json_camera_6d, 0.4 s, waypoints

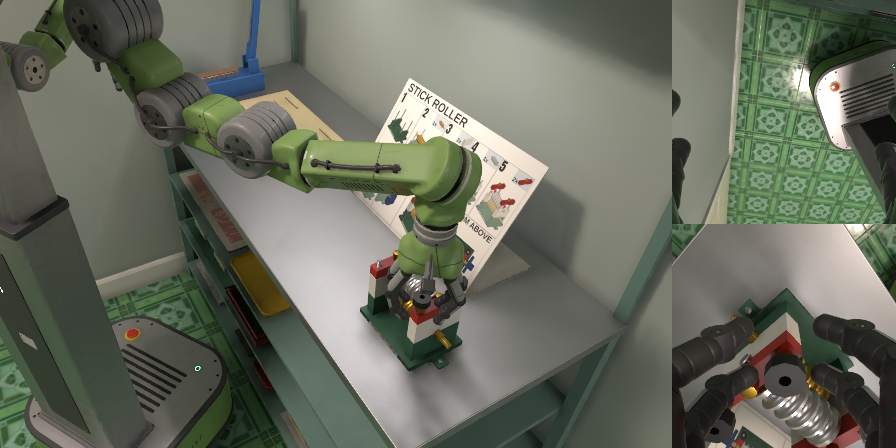R 134 129 873, -2 77 64, -99 -12 12, 37, tips 18 -26 147, 18 26 147, -18 26 147, -18 -27 147. L -595 -400 1495, -2 77 63, 63 50 -60, 126, tips 18 74 147, 18 -74 147, -18 -74 147, -18 74 147. Base. Camera 809, 2 -77 -63
{"right": {"position": [0.134, 0.129, 0.873], "rotation": [-0.171, 0.626, -0.761, -0.985, -0.122, 0.122], "gripper": 0.037, "thumb": [0.018, -0.026, 0.147], "index": [0.018, 0.026, 0.147], "middle": [-0.018, 0.026, 0.147], "ring": [-0.018, -0.027, 0.147]}, "left": {"position": [-0.595, -0.400, 1.495], "rotation": [0.780, -0.386, 0.492, 0.625, 0.503, -0.597], "gripper": 0.126, "thumb": [0.018, 0.074, 0.147], "index": [0.018, -0.074, 0.147], "middle": [-0.018, -0.074, 0.147], "ring": [-0.018, 0.074, 0.147]}, "base": [0.000, 0.000, 0.000]}

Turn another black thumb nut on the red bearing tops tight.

{"right": {"position": [0.149, 0.125, 0.876], "rotation": [0.660, 0.487, -0.572, -0.751, 0.414, -0.515], "gripper": 0.037, "thumb": [0.018, -0.026, 0.147], "index": [0.018, 0.026, 0.147], "middle": [-0.018, 0.026, 0.147], "ring": [-0.018, -0.026, 0.147]}, "left": {"position": [-0.595, -0.401, 1.495], "rotation": [0.780, -0.386, 0.492, 0.625, 0.503, -0.597], "gripper": 0.126, "thumb": [0.018, 0.074, 0.147], "index": [0.018, -0.074, 0.147], "middle": [-0.018, -0.074, 0.147], "ring": [-0.018, 0.074, 0.147]}, "base": [0.000, 0.000, 0.000]}
